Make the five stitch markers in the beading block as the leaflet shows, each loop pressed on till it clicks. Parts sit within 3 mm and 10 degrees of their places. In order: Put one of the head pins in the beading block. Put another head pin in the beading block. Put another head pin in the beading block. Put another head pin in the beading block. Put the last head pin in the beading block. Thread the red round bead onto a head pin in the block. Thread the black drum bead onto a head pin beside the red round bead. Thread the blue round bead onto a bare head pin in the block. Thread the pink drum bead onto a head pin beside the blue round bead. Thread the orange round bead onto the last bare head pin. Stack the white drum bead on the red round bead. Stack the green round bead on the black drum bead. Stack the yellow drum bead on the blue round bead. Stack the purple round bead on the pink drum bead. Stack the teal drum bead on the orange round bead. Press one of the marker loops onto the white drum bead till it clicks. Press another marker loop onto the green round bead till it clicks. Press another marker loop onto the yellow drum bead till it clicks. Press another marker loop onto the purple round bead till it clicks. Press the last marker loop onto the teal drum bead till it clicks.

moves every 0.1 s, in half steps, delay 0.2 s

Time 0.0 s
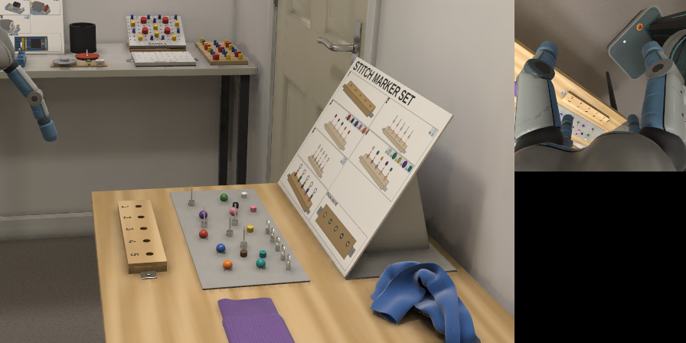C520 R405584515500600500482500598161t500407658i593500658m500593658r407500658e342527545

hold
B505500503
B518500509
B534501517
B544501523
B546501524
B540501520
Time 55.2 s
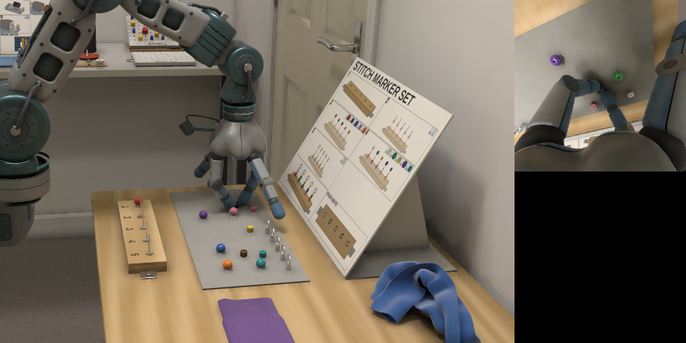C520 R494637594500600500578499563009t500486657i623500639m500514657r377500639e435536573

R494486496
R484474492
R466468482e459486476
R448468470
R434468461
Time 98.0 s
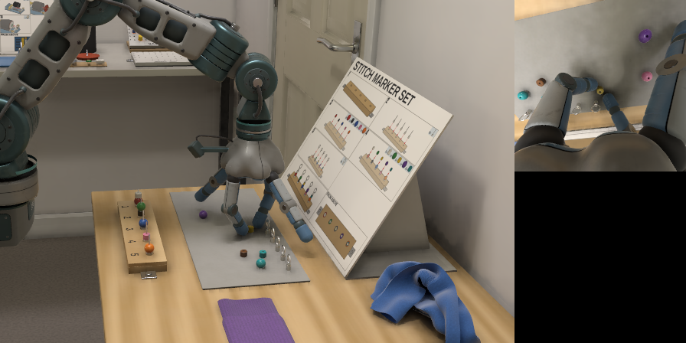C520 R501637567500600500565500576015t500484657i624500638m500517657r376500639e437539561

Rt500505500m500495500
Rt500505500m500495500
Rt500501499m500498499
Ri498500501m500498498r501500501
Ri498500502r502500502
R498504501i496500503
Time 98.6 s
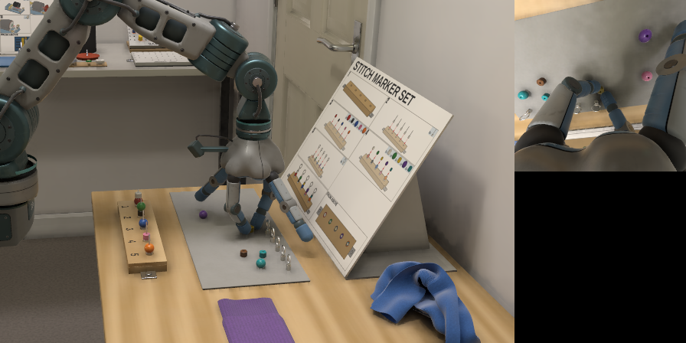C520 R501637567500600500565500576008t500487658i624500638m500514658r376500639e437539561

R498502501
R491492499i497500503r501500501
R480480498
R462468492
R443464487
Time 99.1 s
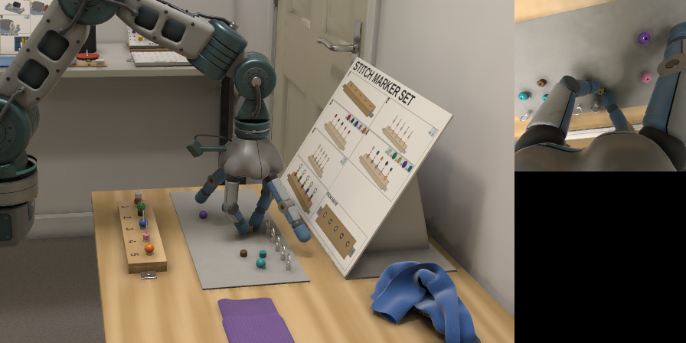C520 R499636567500600500565500576009t500487657i619500642m500514657r379500641e435538560

R421464483i502500499
R405464481
R396468481
R396472479e398480469
R400480479
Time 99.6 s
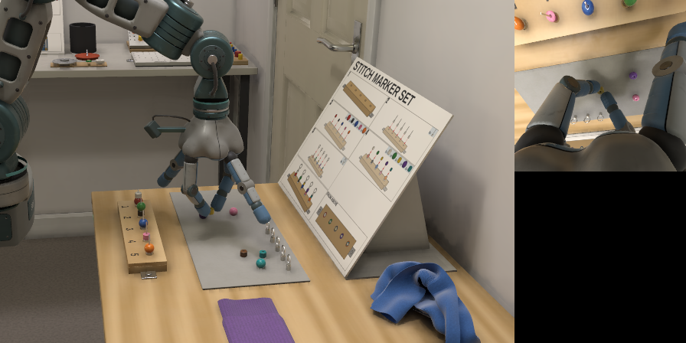C520 R478626563501600500565500576009t500487657i620500642m500514657r379500641e413529555

R407484480
R427494487
R449500491
R474502494
hold
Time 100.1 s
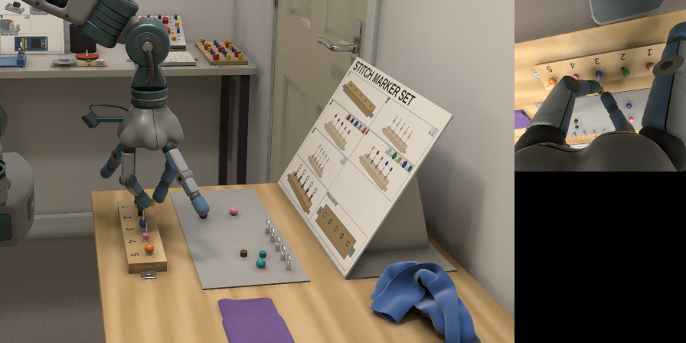C520 R457623558501600500565500576009t500487657i620500642m500514657r379500641e392526550

R500500500501500502500
hold
hold
R500502500
R499506498
R499510498
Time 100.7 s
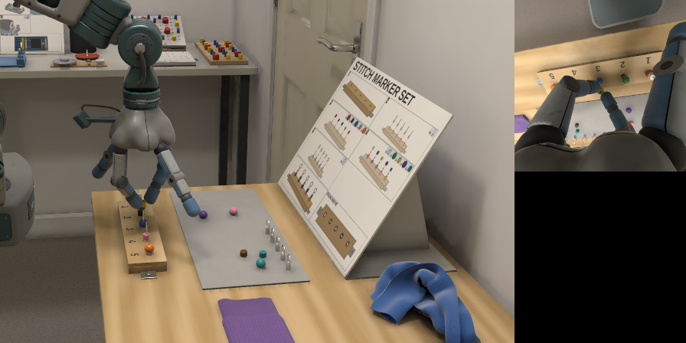C520 R456623558500600500565500576009t500487657i620500642m500514657r379500641e391526550

R499512498
R500516500
R500518500
R500518500
R500514500
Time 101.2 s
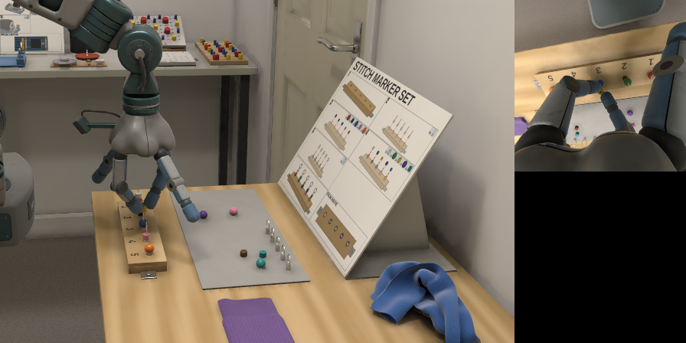C520 R456627558500600500565500576009t500487657i620500642m500514657r379500641e393527550

R500508500
hold
hold
hold
R500498500m500499500
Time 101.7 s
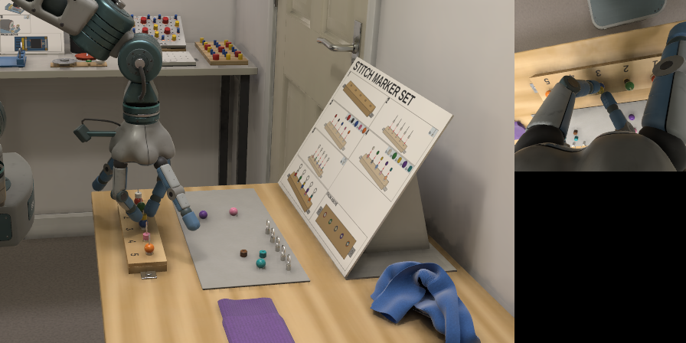C520 R455629558500600500565500576009t500487657i620500642m500514657r379500641e394527550

R500496500t500499500m500499500
R500488500500502500500t500498500m500502500
R503478503500504500500t500495500m500504500
R514468513500506500500t500493500i501500499m500507500r499500499
R526466526500508500500i502500498m500505500r498500498
R543478540500510500500t500497500i503500498
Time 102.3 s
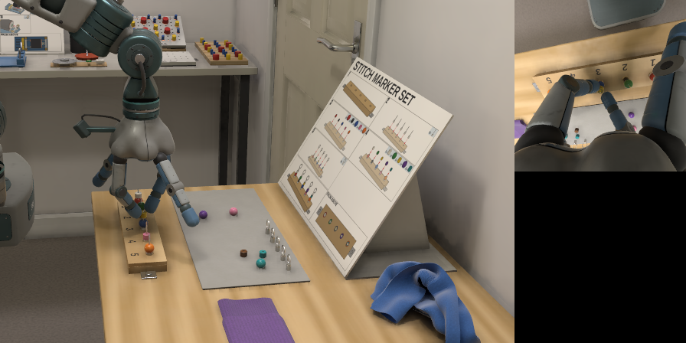C520 R456626558500600500567500574015t500483657i621500641m500517658r379500641e393526550

R557492552500510500500r498500498
R563506558500508500500i502500498
R562514559500508500500
R557522554500508500500r499500499
R551528548500508500500
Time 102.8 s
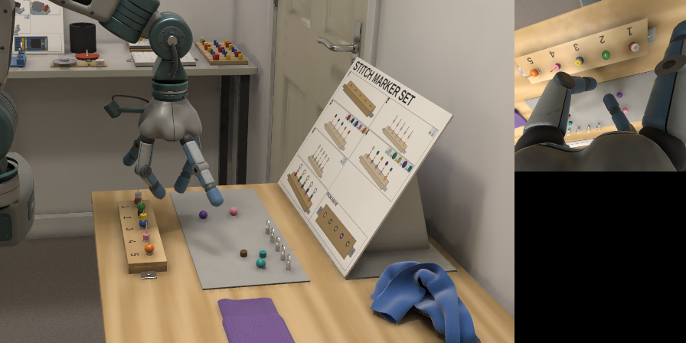C520 R469623571500600500573500568023t500479657i623500639m500521658r377500639e407528556

R536530535501508497500
R524526520501508497500
R510514509
hold
hold
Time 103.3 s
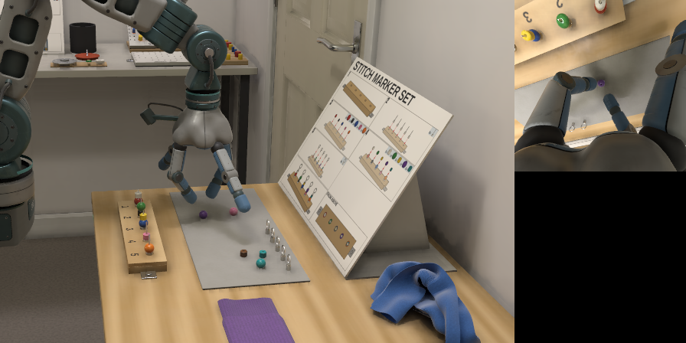C520 R479630580500600500578500563023t500479657i624500638m500521658r376500638e419530562

R500500500
R500502500
R500514500
R500526500
R502532499
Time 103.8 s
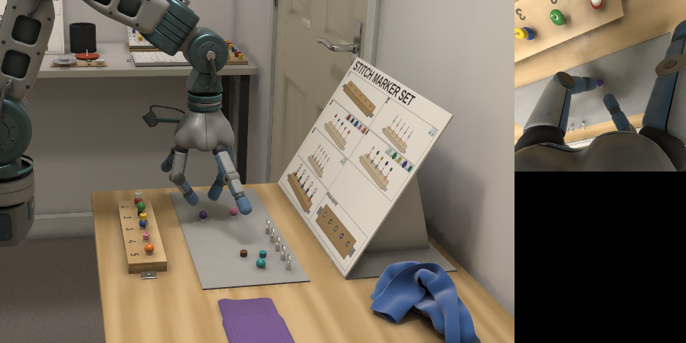C520 R479630580500600500578500563023t500479657i624500638m500521658r376500638e419530562

R500530500
R500522500
R500516500
hold
hold
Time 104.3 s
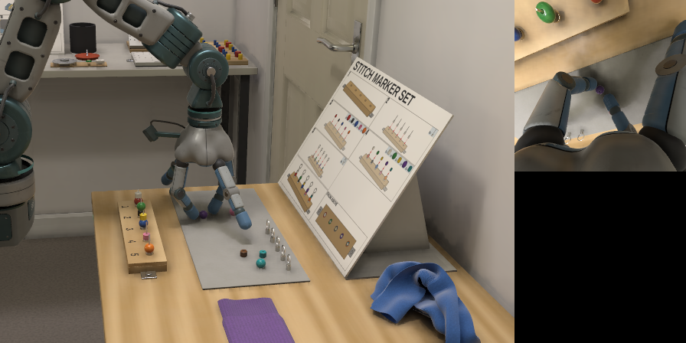C520 R480637580500600500578500563023t500479657i624500638m500521657r376500638e422532563

Rt500504500m500495500
hold
Rt500504500
Rt500504500m500495500
Rt500504500m500495500
Rt500504500m500498500
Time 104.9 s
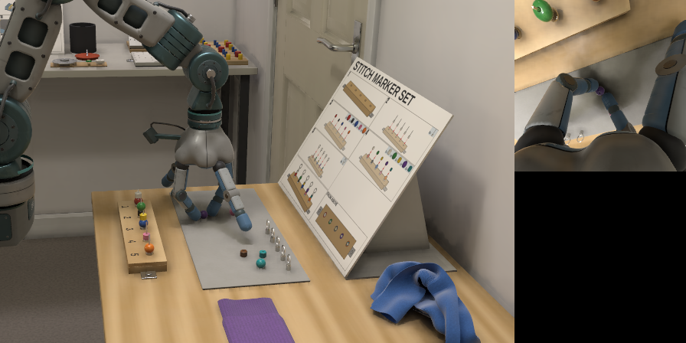C520 R480637580500600500578500563015t500483657i624500638m500517657r376500638e422532563

Rt500501499i499500501m500498498r501500501
Ri498500502m500498498r502500502
Rt500500499
Ri498500502r502500502
R497502499
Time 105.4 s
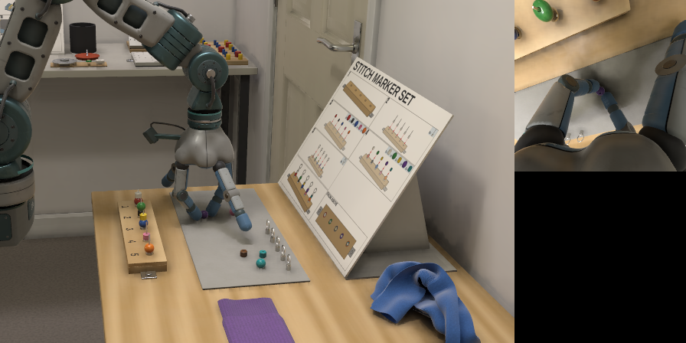C520 R480637580500600500578500563012t500484657i623500639m500516657r377500639e422532563

R494494492
R489484483
R481474469
R472468455
R464464439
R457462429
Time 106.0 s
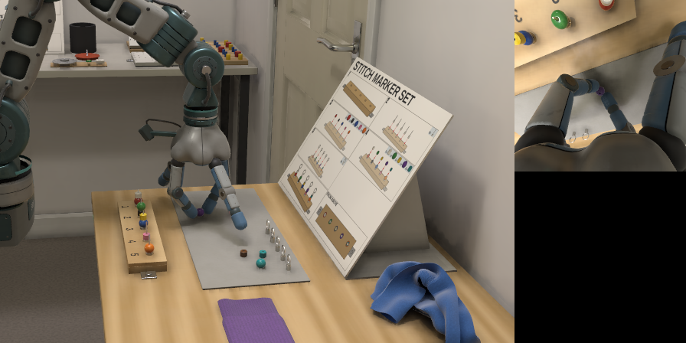C520 R477634575500600500578500563013t500484657i621500641m500516657r379500641e416530559

R453462424
R453466424
R454474426
R458482431
R467496447
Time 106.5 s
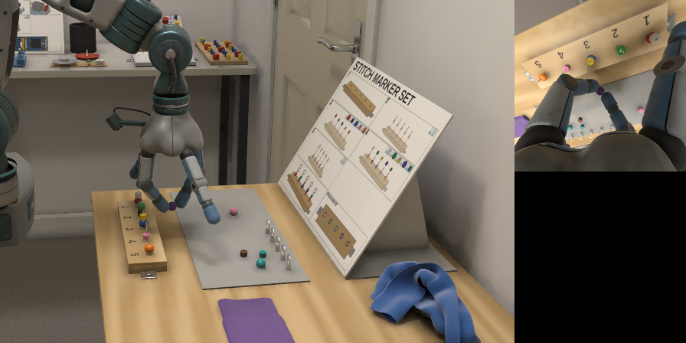C520 R465624556501600501578499563013t500484657i621500641m500516657r379500641e398527551

R478506464
R490508482
R496504495
hold
hold
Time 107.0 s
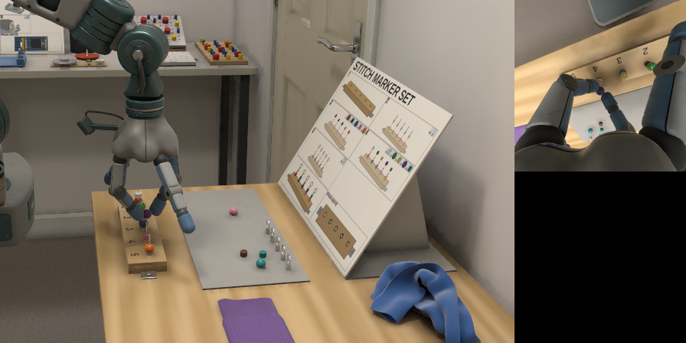C520 R459624546500600501578500563013t500484657i621500641m500516657r379500641e394527549

R502502499
R502504499
R502508499
R500514500
R500518500
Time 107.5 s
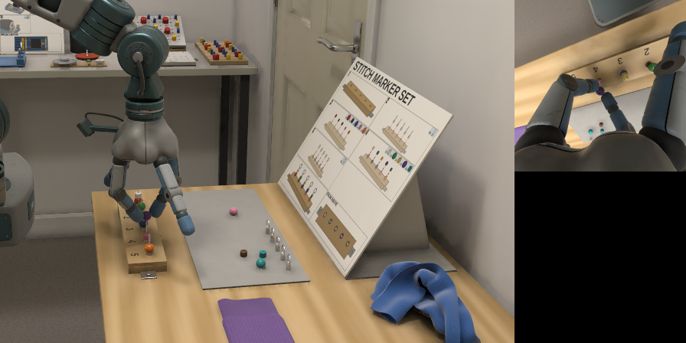C520 R459625546500600500578500563013t500484657i621500641m500516657r379500641e394527549

R500522500
R500520500
R500516500
R500510500i499500501
hold
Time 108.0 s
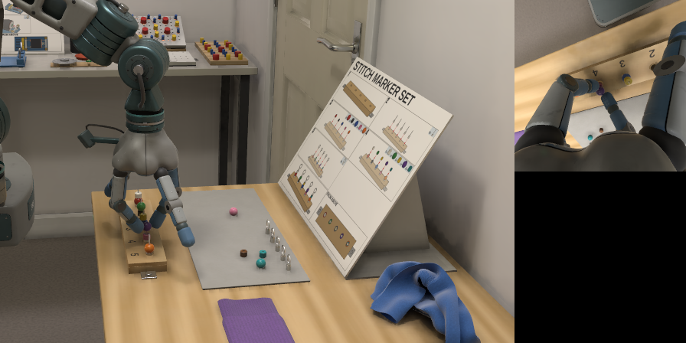C520 R459630546500600500578500563013t500484657i621500641m500516657r379500641e397527549

hold
hold
R500498500m500499500
R500496500t500501500m500501500
R502486499500496500500t500498500m500502500
R508476499500490500500t500497500m500503500
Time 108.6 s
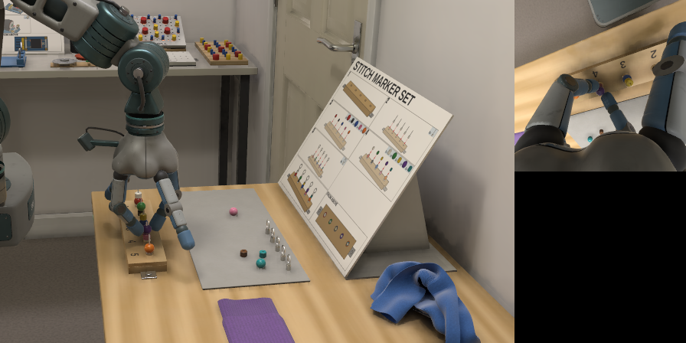C520 R459630546500600500578500563013t500484657i621500641m500516657r379500641e397527549

R525468498500484500500t500497500e507504495
R545468498500480500500i502500499m500502500r499500499
R568476495500478500500t500499500i503500498r498500498
R585488497500476500500i503500497m500501500
R594500495498478501500t500499500r498500498
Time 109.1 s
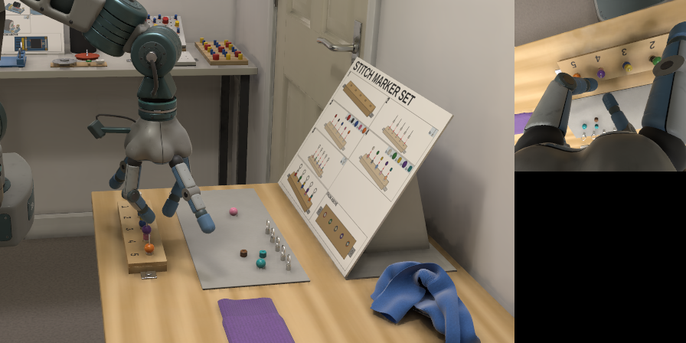C520 R468623545500600501567499574019t500481657i621500641m500519657r378500640e402528548

R595508495497478499500
R594514495499478498500i501500499
R593518494499478498500
R586522494499478498500
R579524497499478498500
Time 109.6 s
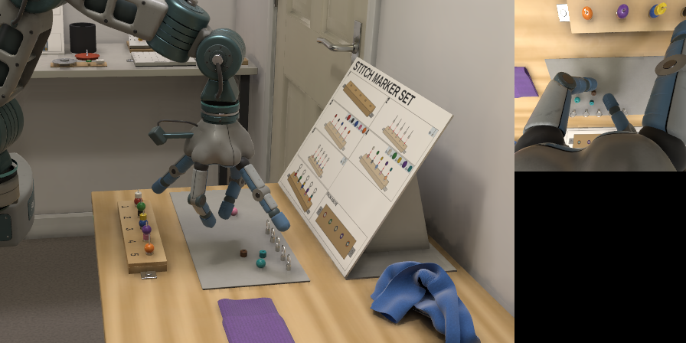C520 R493625544499600500550500586021t500480657i624500638m500520657r376500639e425535549

R562520498499480498500
R542518497499484498500
R522510500499490498500
hold
hold
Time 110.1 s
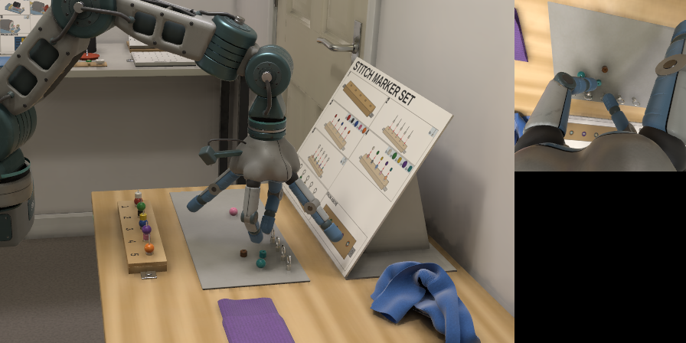C520 R507630543499600500536500593021t500480657i624500638m500520657r376500639e439542550

R500500500499500498500
hold
hold
R500500500500492500500
R500498500500484500500
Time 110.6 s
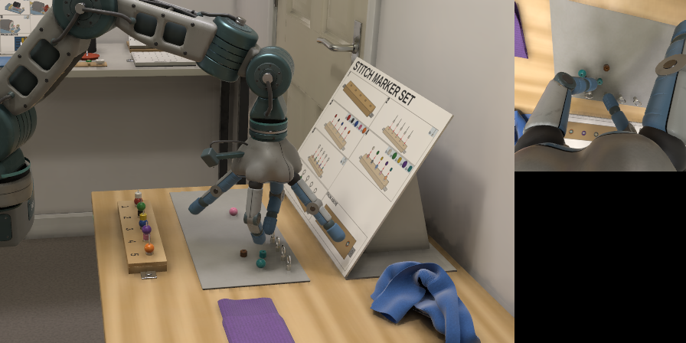C520 R507630543500600500536500593021t500480657i624500638m500520657r376500639e439542550

R500498500500474500500
R500498500500468500500
R500498500500464500500
R499496498500464500500e495506493
R497496499500462500500
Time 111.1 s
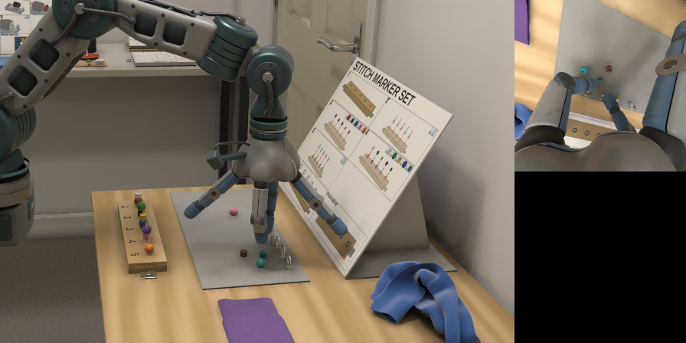C520 R507629543500600500512500599021t500480657i624500638m500520657r376500639e438542550

R498496501500462500500
R501498502500464500500
R500500500500464500500
R500502500500464500500
R500502500500464500500
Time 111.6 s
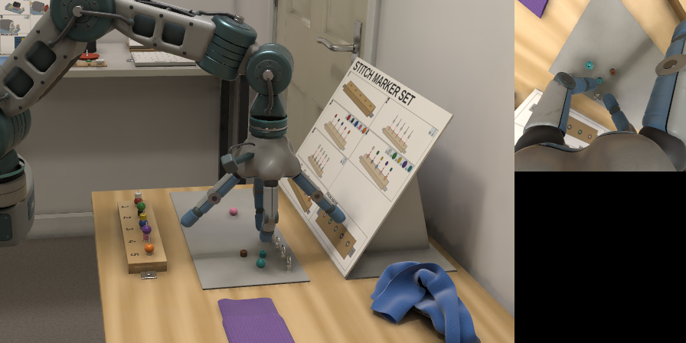C520 R507629543500600500477500597021t500480657i624500638m500520657r376500639e438543549

R500504500500464500500
R500504500499464498500
R500502500499464498500
R500502500500464500500
R500502500500466500500
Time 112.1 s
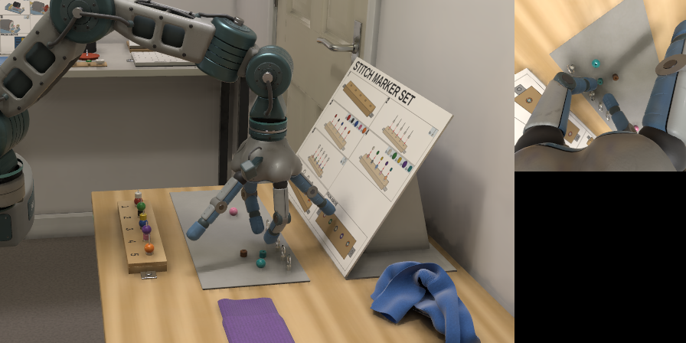C520 R507629543500600500446500584021t500480657i624500638m500520657r376500639e438544549

R500502500500472500500
R500500500500484500500
R500500500
hold
hold
